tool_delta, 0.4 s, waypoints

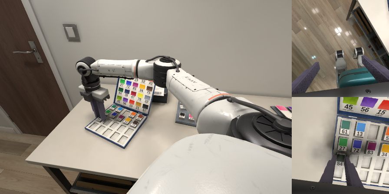R -223 449 474, 0 100 0, 88 0 -47, 25. L -236 160 -45, 0 100 0, 57 0 82, 128. Base. Head -55 35. Camera 478, 0 57 82, 100 0 0

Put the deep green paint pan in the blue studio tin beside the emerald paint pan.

R500500502500500500515 L500500500 B500500500 E500500
